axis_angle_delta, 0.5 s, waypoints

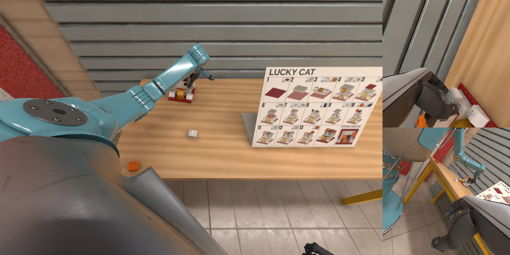R 343 -230 2, 3 17 -99, 17 97 17, 60, tips 15 10 125, 21 84 126, 4 85 125. L 607 507 68, -18 29 -94, -85 -53 0, 19, tips 16 -23 124, 15 -69 126, 6 -45 63. Base. Head 45 52. Camera 159 53 505, 43 43 -79, 71 -71 0

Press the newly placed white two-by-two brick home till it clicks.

right position: 0.0 0.0 0.0; thumb: 0.0 0.0 0.0; index: 0.0 0.0 0.0; middle: 0.0 0.0 0.0
left position: 1.3 0.8 2.6; gripper: 3.3; thumb: 0.0 1.0 0.0; index: 0.0 -1.0 0.0; middle: 0.0 0.1 0.9
base: 0.0 0.0 0.0
